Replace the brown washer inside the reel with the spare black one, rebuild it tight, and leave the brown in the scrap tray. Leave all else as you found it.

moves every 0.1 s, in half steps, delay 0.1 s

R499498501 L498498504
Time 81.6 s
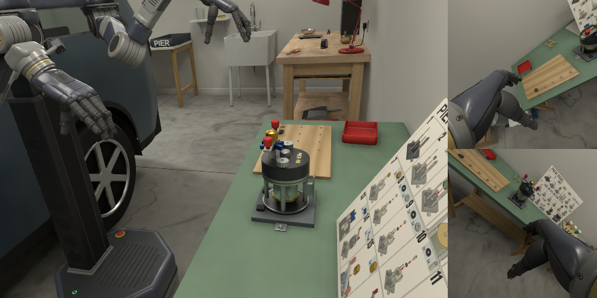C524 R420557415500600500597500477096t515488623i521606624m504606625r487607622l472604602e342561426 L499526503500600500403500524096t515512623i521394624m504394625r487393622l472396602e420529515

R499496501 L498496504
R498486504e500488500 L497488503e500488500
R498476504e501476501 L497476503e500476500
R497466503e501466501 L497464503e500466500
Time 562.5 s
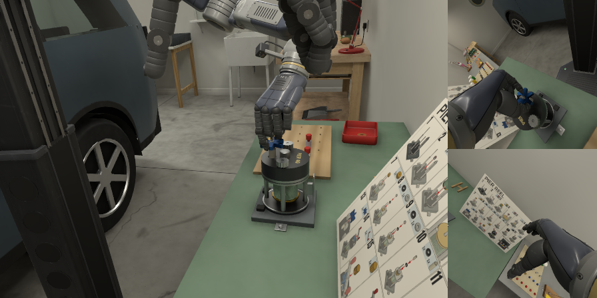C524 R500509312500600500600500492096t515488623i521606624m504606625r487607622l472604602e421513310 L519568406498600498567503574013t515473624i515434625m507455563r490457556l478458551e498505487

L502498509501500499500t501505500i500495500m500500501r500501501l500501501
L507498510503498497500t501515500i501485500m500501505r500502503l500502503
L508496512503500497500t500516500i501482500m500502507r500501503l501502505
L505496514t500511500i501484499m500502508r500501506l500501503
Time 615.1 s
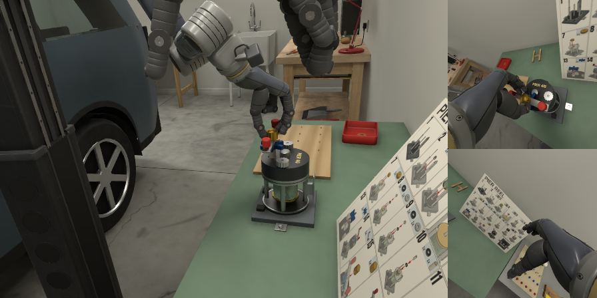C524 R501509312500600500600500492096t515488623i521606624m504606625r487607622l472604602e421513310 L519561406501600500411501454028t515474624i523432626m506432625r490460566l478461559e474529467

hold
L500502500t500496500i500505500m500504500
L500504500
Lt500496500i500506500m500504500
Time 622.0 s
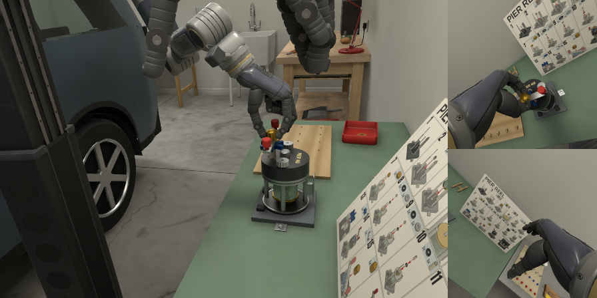C524 R500509312500600500600500492096t515488623i521606624m504606625r487607622l472604602e421513310 L519562406500600500404500528017t517470624i524438625m506438625r490460561l479460555e465531482

L499500501500606500500m500507497l500500498
L498500504499602501500t499488496r500499497l500499498
L498500504499598501500l500499498
L498500504499596501500
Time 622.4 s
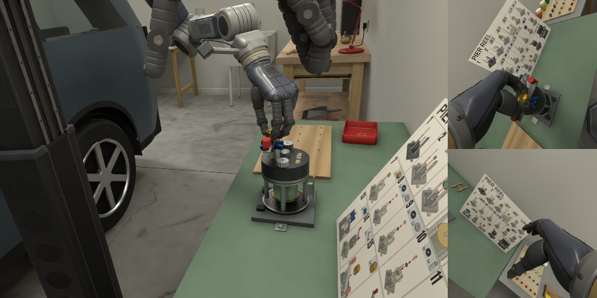C524 R500509312500600500600500492096t515488623i521606624m504606625r487607622l472604602e421513310 L519562406500600501452499588016t516469624i523439625m506437625r490459558l479460553e474521499

L500500503500596500500t498488497r499499499l500499499
L500500503500598500500
L500500503501600501500
L501500501500604503500r500499499
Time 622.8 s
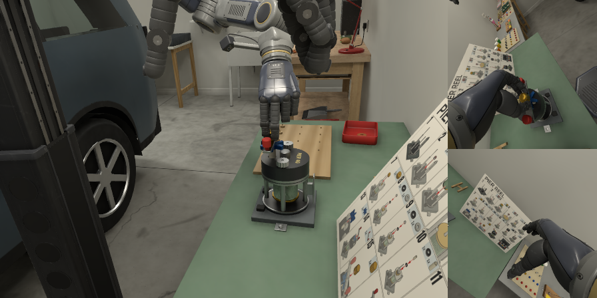C524 R500509312500600500600500492096t515488623i521606624m504606625r487607622l472604602e421513310 L518562406501600501522499598016t516469624i523439625m506437625r490458557l478459551e490507500

L501500501499608501500
L501498501499610501500e560458400
L500498500501610501500
L500498500501580501500
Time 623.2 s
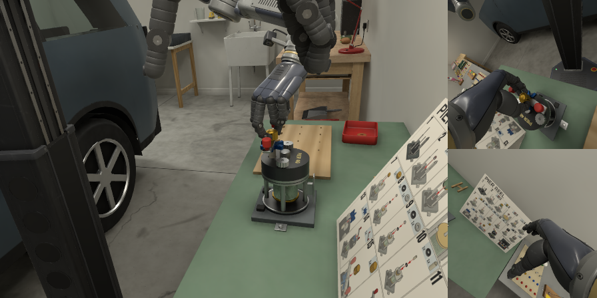C524 R500509312500600500600500492096t515488623i521606624m504606625r487607622l472604602e421513310 L519562406500600500585500552016t516469624i523439625m506437625r490457556l478458551e503500484

L499498499500534500500
L499498499500508500500
hold
hold
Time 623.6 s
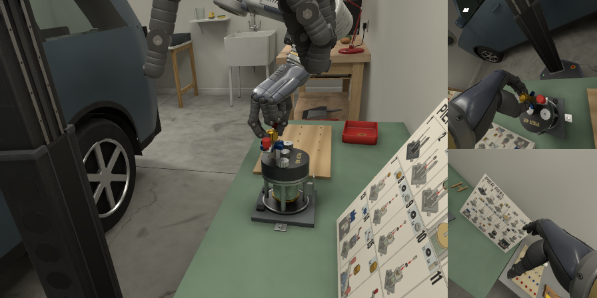C524 R500509312500600500600500492096t515488623i521606624m504606625r487607622l472604602e421513310 L519562406500600500596500529016t516469624i523439625m507437625r490457556l478458551e506496474

L499494499501498499500t498490497i500504499
L497492500501488499500t499495499i500502500m500503499
L499494501500452500500t500501500i499500500m500499500e488510549
L499494501499412499500t500502500i499498500m500498500
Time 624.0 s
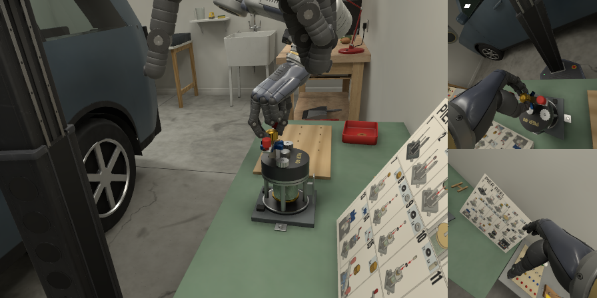C524 R500509312500600500600500492096t515488623i521606624m504606625r487607622l472604602e421513310 L519562406500600501590500544018t516470624i524438625m507436625r490457556l478458551e505497478

L499496501499394499500t500503500i500497500m500497500e454536598
L497496503500390500500t500503500i500497500m500497500
L497498503500394500500
L499498501500398500500r500500501l500500501e445526561
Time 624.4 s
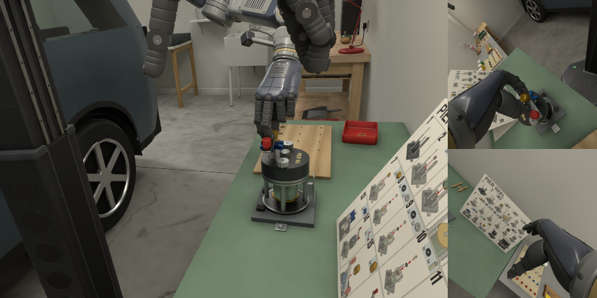C524 R500509313500600500600500492096t515488623i521606624m504606625r487607622l472604602e421513310 L519562406500600501540499592025t516473624i524434625m507433625r490457556l478458551e497503494

L497500500499402501500i500499500r500500503
L496500498497406500500i500499500r500501504l501503503
L496498498499408499500l501502503
L499498501500406500500i500499500r500499503
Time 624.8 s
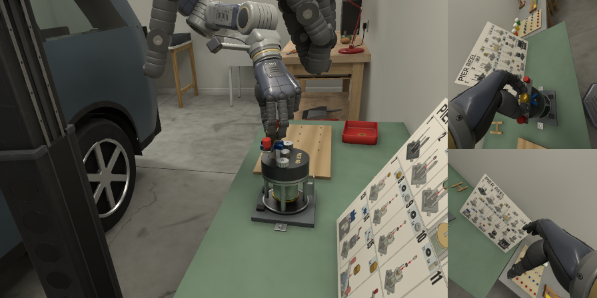C524 R500509312500600500600500492096t515488623i521606624m504606625r487607622l472604602e421513310 L519562406500600500469500595026t516474624i524433625m507432625r490458559l478460553e485510504

L501498501500404500500r500499503l500500502
L501500501501398499500t499501500i500499500r500500503
L500500503503392500500l500500502e451560410
L498502504503390500500r500500502
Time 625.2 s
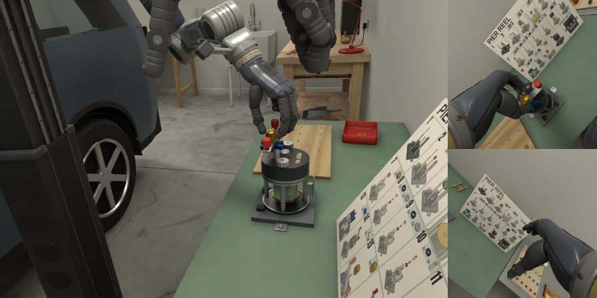C524 R500509312500600500600500492096t515488623i521606624m504606625r487607622l472604602e421513310 L519561406500600499413500550027t515474624i524432625m507432625r490458563l478461556e470525494

L498504504503392500500r500500502l500500502e518512413
L497504506503392500500r500501501
L498502504503398500500r500501501l501500502
L496500501503436500500
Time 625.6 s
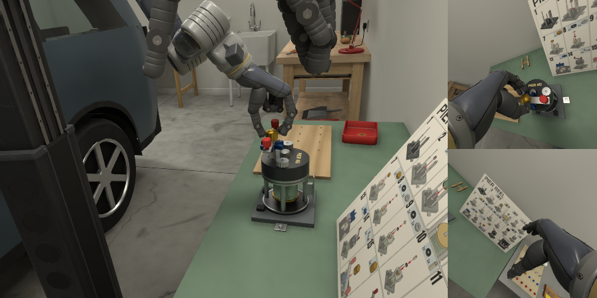C524 R500509312500600500600500492096t515488623i521606624m504606625r487607622l472604602e421513310 L519561406500600499404500472028t515475624i524432626m507432625r490459565l478461558e471530475

L496498501503476500500r500501501
L496500504500496500500
hold
hold
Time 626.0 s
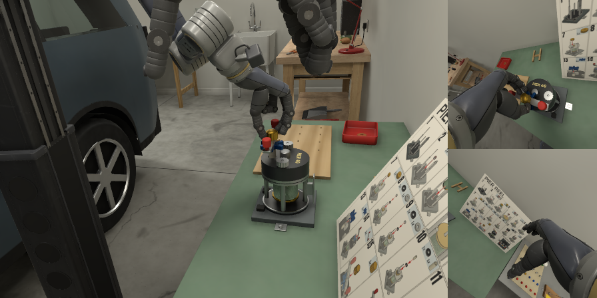C524 R500509312500600500600500492096t515488623i521606624m504606625r487607622l472604602e421513310 L519561406500600500411500454028t515475624i524432626m507432625r490460566l479461559e474528467

hold
hold
L501502501t500495500i500505500m500506500
L500504503
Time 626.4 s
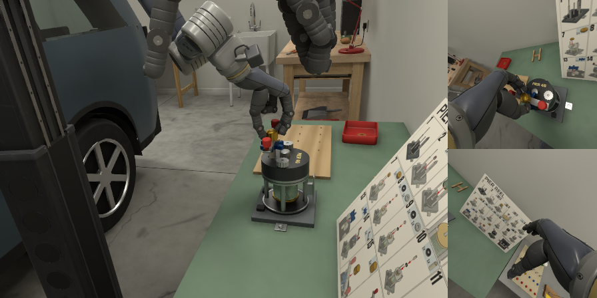C524 R500509312500600500600500492096t515488623i521606624m504606625r487607622l472604602e421513310 L519562406500600500411500454028t515475624i524432626m507432625r490460566l479461559e474528468

Li500506500m500506500
Lt500501500i500506500m500501500
Li500506500
Li500504500
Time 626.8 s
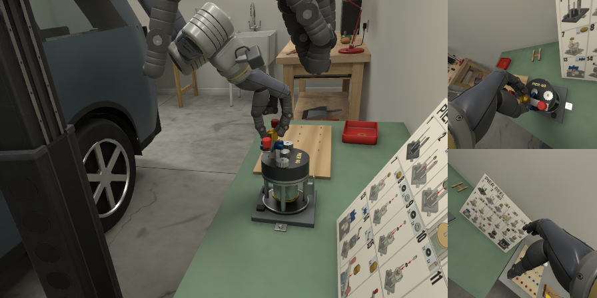C524 R500509312500600500600500492096t515488623i521606624m504606625r487607622l472604602e421513310 L519562406500600500411500454020t515472625i524439626m507437626r490460566l479461559e474528468

Lt500493499i499502499m499504499
L496500501500508500500t501488498i499504498m499506498r500500497l500500498e504498507
L497500503500546500500t501490498e485506540
L498500504500586500500t501491498i499506498m500506498r500500497l501500497
L498500504500604500500t500490497r500500497e446514581
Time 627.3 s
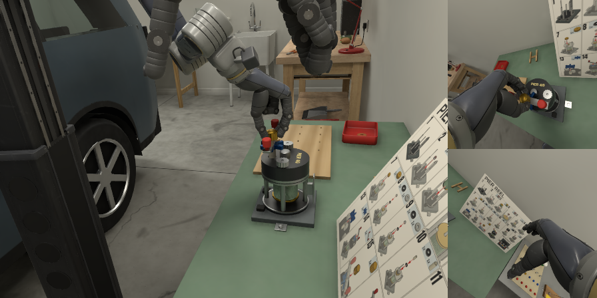C524 R500509312500600500600500492096t515488623i521606624m504606625r487607622l472604602e421513310 L519562406500600500403500476017t516471625i524440625m506438626r490460563l479461557e470530476

L497500503500608500500t499487496i499506498m500506497l501499498e465500580
L497500503500608500500t499486496i499507498m500507497r500500497l500500498e497480583
L499500501499610499500t498487496r500500497l500500498
L498500504499606501500l500500498
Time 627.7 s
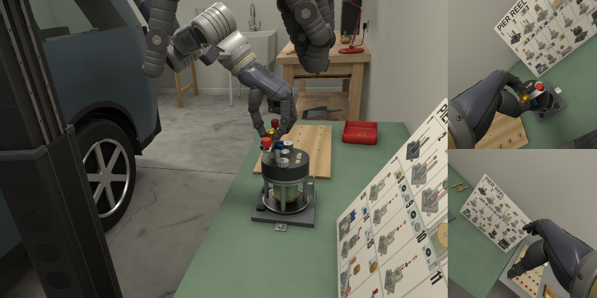C524 R500509312500600500600500492096t515488623i521606624m504606625r487607622l472604602e421513310 L519562406500600501410499544016t516470624i524440625m506438625r490460561l479460555e467529489

L498500504499600501500r500499497l500499498
L498500504500596500500
L500500506500592500500
L501500504499592501500r499499499l500499499
